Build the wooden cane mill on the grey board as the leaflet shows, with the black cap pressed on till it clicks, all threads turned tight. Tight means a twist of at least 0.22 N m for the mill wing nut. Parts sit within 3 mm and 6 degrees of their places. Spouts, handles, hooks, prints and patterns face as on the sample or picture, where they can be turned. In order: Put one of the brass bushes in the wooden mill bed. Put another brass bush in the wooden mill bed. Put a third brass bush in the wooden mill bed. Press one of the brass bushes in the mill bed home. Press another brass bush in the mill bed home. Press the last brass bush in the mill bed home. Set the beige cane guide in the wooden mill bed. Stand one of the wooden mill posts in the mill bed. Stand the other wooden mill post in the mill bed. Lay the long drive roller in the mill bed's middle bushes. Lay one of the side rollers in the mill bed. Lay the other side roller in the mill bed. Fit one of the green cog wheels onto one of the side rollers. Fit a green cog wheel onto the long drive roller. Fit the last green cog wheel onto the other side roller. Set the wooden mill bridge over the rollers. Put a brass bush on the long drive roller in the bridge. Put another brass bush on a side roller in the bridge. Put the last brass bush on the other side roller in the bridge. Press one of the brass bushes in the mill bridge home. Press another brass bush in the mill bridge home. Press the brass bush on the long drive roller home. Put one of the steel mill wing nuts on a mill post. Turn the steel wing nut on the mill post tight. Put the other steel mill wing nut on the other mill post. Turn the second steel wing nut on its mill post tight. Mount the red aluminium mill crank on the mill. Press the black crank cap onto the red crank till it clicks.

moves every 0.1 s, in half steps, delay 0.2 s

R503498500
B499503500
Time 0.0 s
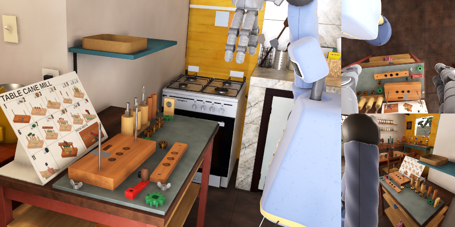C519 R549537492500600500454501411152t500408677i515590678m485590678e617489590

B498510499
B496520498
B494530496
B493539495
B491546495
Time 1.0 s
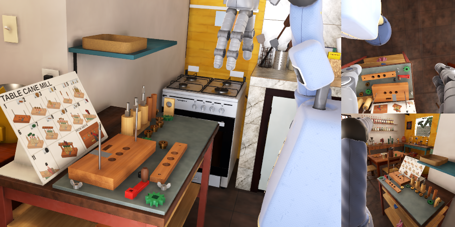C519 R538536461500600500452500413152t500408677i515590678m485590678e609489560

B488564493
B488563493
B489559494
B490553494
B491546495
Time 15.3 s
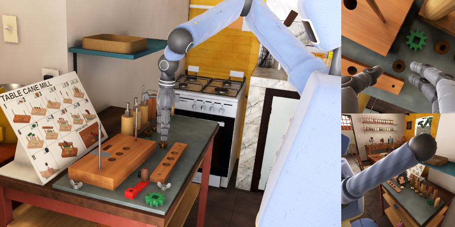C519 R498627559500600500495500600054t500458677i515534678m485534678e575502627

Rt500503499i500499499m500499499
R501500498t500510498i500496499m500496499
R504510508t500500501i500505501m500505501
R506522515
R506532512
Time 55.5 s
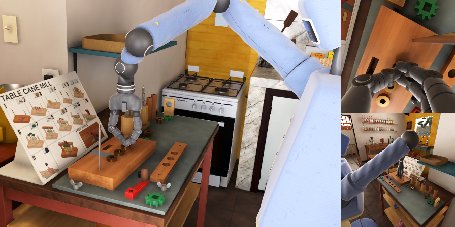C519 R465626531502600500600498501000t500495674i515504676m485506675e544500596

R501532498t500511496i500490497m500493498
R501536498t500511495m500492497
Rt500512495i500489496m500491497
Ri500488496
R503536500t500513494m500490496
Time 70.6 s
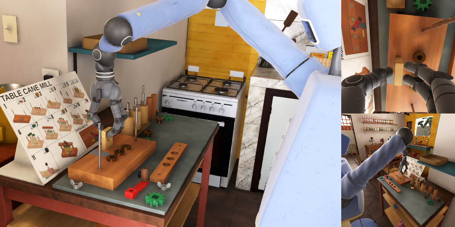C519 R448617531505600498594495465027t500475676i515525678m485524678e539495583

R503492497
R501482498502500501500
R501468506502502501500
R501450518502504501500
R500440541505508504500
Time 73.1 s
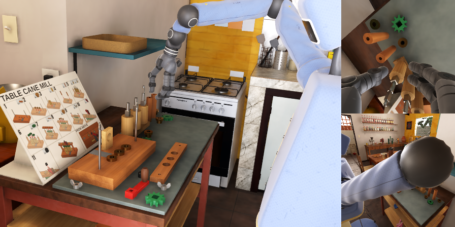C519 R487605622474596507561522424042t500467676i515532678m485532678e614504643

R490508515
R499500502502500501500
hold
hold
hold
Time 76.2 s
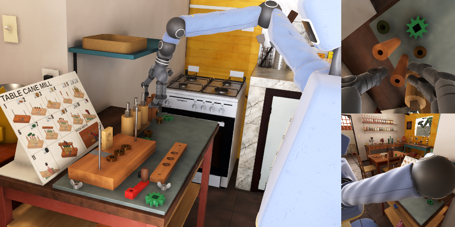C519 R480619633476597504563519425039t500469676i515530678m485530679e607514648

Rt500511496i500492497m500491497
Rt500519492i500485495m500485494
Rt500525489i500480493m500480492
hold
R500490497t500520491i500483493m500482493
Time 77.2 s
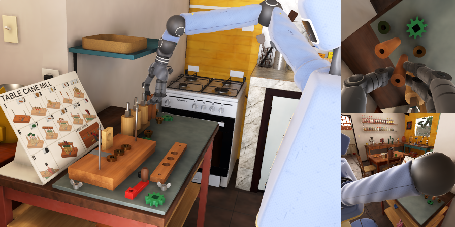C519 R480616633476597504563519425015t500482675i515519677m485519678e607512646

hold
hold
R517482473503500497500
R534468445505500494500
R540454419505500491500e499462476
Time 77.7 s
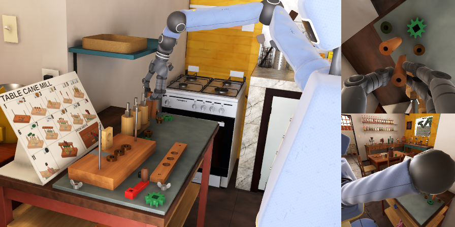C519 R480613633476597504563519425014t500482675i515518677m485519678e608511646

R537446404503502490500e489452466
R520444398503502490500e474450459
R505442396502502491500e461450453
R491442393502502491500e452452448
R483442394501502493500e447454447
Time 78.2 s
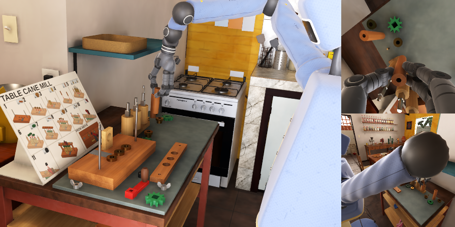C519 R489601613482598509564518425014t500482675i515518677m485519678e607500638

R480442391501502496500e453434424
R479442393501502496500e458428412
R477440394502502494500e453444418
R472440398501502493500e445460428
R463446403501500493500e441466427
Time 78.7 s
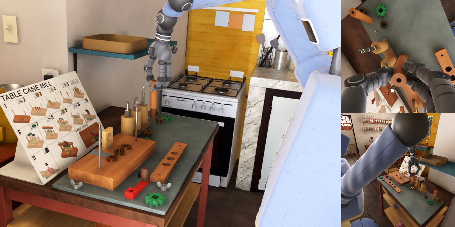C519 R485586584488599511563516424014t500482675i515518677m485519678e595482619

R457446404501498493500e441464414
R454448404501498493500e452454394
R453454408499498494500e455460394
R462474426499498494500e455482428
R472496452498498496500e460502463
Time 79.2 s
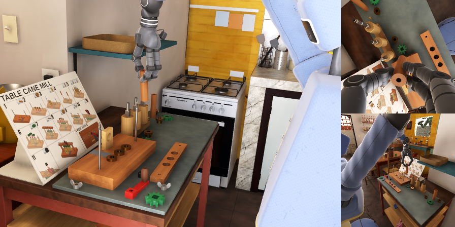C519 R475572558494599513564513424014t500482675i515518677m485519678e580470593

R485504477
hold
hold
hold
hold
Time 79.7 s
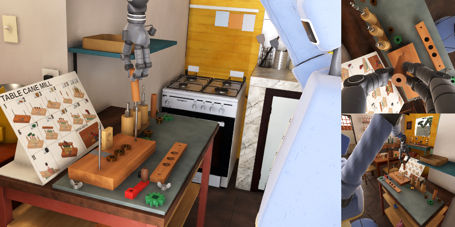C519 R469569547498599512565510425013t500482675i515518677m485519678e573467582

hold
hold
R500498497
hold
hold
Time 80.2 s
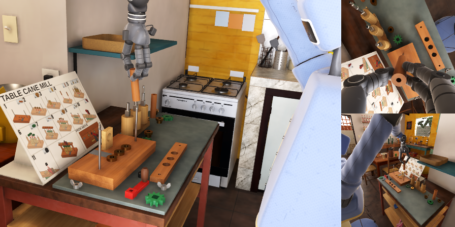C519 R469569547497599512565510425013t500482675i515518677m485519678e573467582

R506502499499500502500t500520491i500482493m500479491
R509504502497502503500
R510506503497502503500
R507506501497500503500
R504504498497500503500
R503502500496500505500
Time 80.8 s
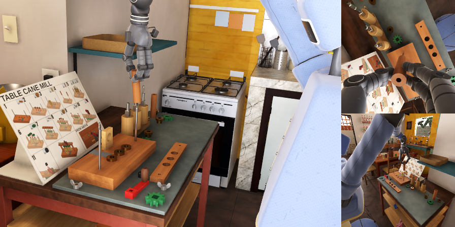C519 R470571548496599510564510424014t500482675i515518677m485519678e574469586

R506504502495500506500
R512506504494500508500
R511508506492500509500
R507508503492500509500
R504504501
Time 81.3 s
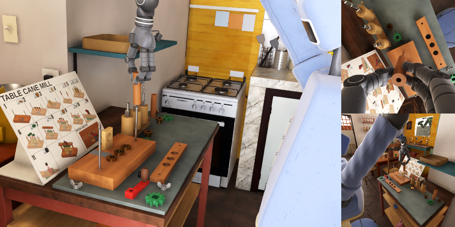C519 R472573549490599505564511424014t500482675i515518677m485519678e578471594

hold
hold
hold
hold
hold
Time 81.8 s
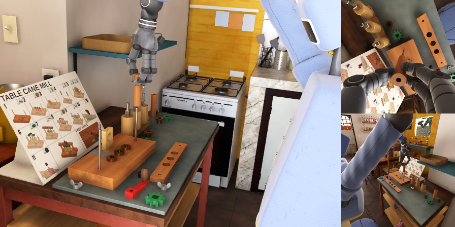C519 R472574549487599503563511423014t500482675i515518677m485519678e581474600

R503496497
R503496497
hold
hold
R501522496
R501548496e482520516
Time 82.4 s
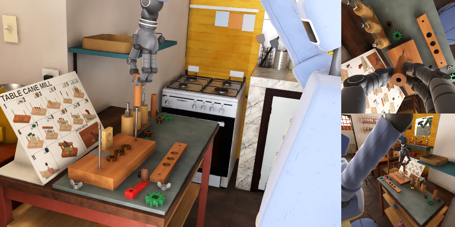C519 R472574550487599503563511423013t500482675i515518677m485519678e581474600

R500566497e476526520
R500574497e474532523
R503576497e470536525
R503576497e470538525
R503574497e470538522
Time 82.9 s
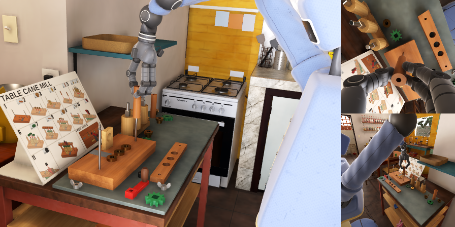C519 R472588550487599503563511423013t500482675i515517677m485519678e577479604

R501568498e472536519
R501552498e476528514
R503536497e484520510
R503516497
hold
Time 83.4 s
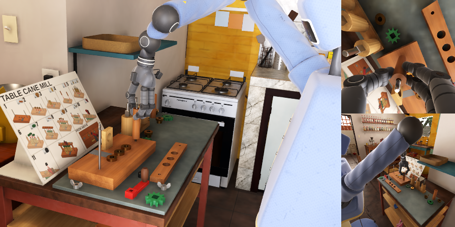C519 R472607549487599503563511423013t500482675i515517677m485519678e569487608

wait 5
Rt500517493i500485494m500482493
Rt500507498i500493498m500492498
Rt500499500i500501500m500501500
Rt500498500i500502500m500502500
R500498497t500498500i500503500m500503500
Rt500497500i500504500m500503500
Rt500489500i500512500m500511500
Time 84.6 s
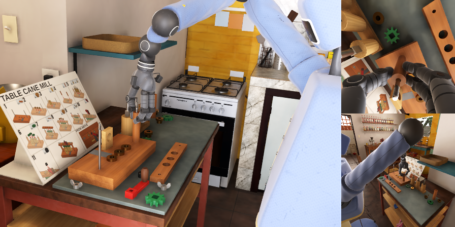C519 R472609549487599503563511423018t500479676i515519677m485521678e568488609

hold
Ri500508501m500507500
Rt500497501
hold
R503484497
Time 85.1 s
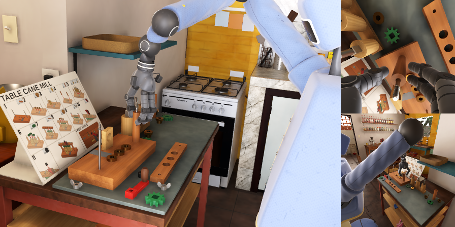C519 R472609549487599503563511423040t500468676i515531678m485531678e568488609

R507466498
R521458506
R533458519500502500500
R543466540499506502500e559490532
R549474557499510502500e571496542
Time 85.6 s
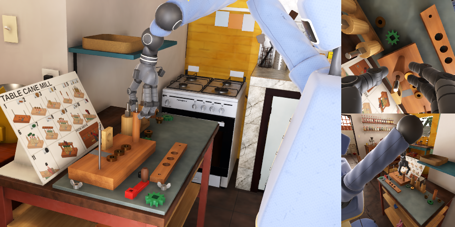C519 R475603551486599503563511423041t500467677i515531678m485531678e572486609

R544484576499516502500e569510551
R534492594497522503500e567520554
R521500602499524504500t500499500e558524552
R510506603499526504500e546528545
R505508602499528504500e541528541
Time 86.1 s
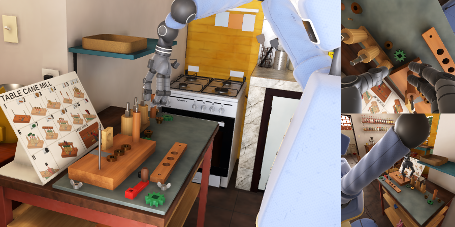C519 R486598572484599503551511415041t500467677i515532678m485531678e591486621

R505506605499526504500e541530541
R511506607501526506500e544532541
R513506605501526506500e545532539
R512506603501526506500e542532537
R511508604498526506500e539534534
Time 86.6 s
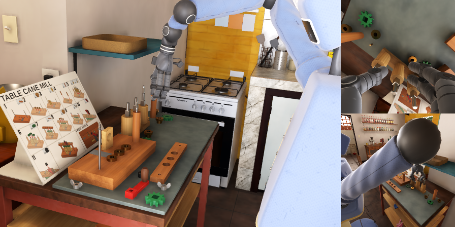C519 R488601602480598505528511405042t500467677i515532678m485531678e605494633

R507508606498526506500e536534532
R504508603499526504500e527532527
R499506600499524504500e516542531
R496508597499522502500e508556538
R495514576499518502500
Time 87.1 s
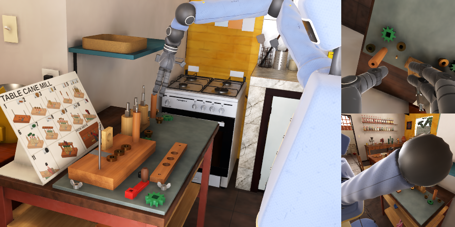C519 R489604631478597507503508400042t500467677i515531678m485531678e615502642

R493520551500512500500
R495512522
R497502503502502501500
hold
hold
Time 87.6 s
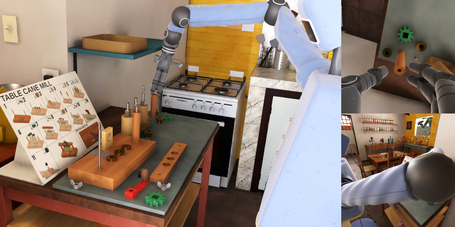C519 R488608647478597508492506401042t500467677i515532678m485532678e615511647

R501498498
hold
R500502497
R495516496
R494530498501498498500
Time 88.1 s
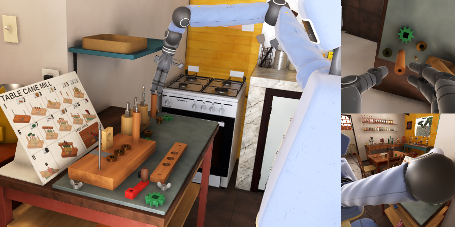C519 R488608647477597508491507401042t500467677i515532678m485532678e616511648

R493538499
R493534499
R496528499
R497518497e496512505
R500508497e497506503
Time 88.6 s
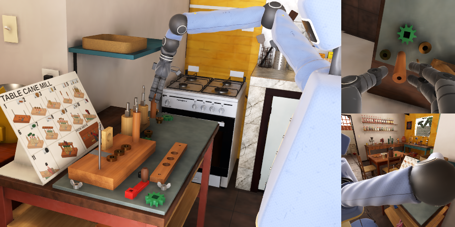C519 R486617648478597509492507401042t500467677i515532678m485532678e612515649

Re500504503
hold
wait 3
R498496496
hold
R501496496
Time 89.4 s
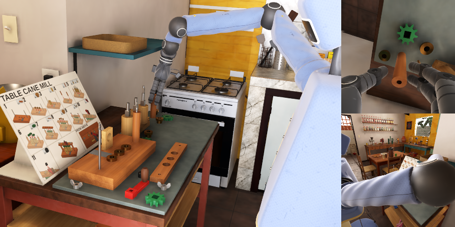C519 R486619648478597509492507401042t500467677i515532678m485532678e612516649

hold
hold
R500496497t500503500i500497500m500497500
Rt500512500i500489500m500489500
Rt500513500i500488500m500488500
